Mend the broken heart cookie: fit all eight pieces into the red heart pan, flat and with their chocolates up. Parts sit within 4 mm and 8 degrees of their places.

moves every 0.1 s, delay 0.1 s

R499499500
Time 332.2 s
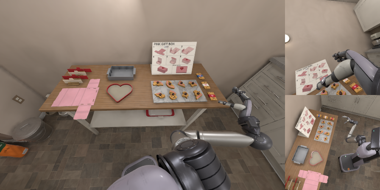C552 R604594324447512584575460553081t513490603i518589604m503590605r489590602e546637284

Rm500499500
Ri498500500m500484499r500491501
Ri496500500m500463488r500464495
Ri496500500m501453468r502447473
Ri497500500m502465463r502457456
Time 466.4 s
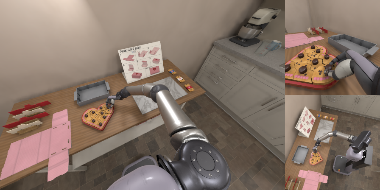C552 R433658346460569440416499554009t513524604i513552606m506538554r492536547e518588322

R500502499
hold
hold
hold
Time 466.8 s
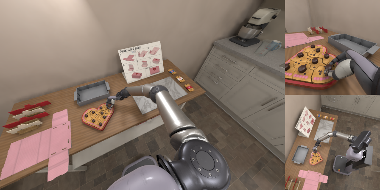C552 R433659346460569440416499554009t513524604i513552606m506538554r492536547e518589321

R500500499t500507498i501493498
R500501498t500502500i500498500
Rt500499500i500501500
Rt500498500i500502500
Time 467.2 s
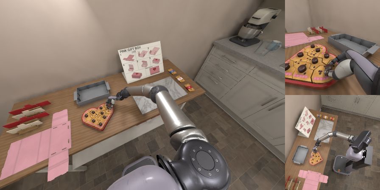C552 R433659346460569440416499555010t513523605i513553606m506538554r492536547e518590321

R500499499t500497500i500503500
R499497499t500495500i500504500
R499494499t500493500i500508499m500500502r500499504
R499489499t500496500i500506499m500498504r500498505
R500484499t500499500i500503500m500500505r500498506
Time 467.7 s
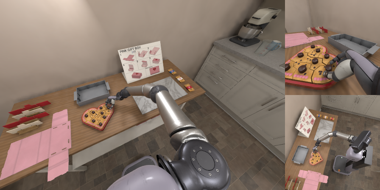C552 R433658346460569440416499555019t513517605i513560605m506538555r492535549e518589321

R500479499t499498500i500504500m500500505r500499504
R501474499t499495500i500506500m500500505r500500503
R503469499t499497500i500503500
R511461499t500494500i500505500
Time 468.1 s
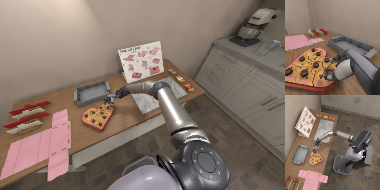C552 R433652346460569440416499555025t513514605i513565605m506537561r492534555e520585322

R520456500t500496500i500503500
R534455501t500494500i500506500
R545458502500500500500t500497500i500503500
R549467502t500494500i500506500
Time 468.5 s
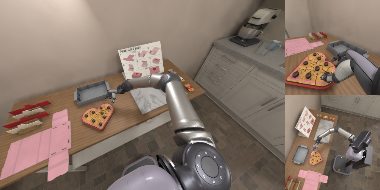C552 R440639347460569440416498555033t512509605i513570605m506537562r492534555e528574324

R548476502t500497500i500503500
R539485501t500494500i500505500
R529491501
R517495500i500503500e511493497
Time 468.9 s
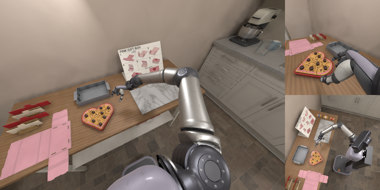C552 R454632348459569440417498555041t512503605i513576605m506537562r492534555e541566323

hold
hold
hold
hold
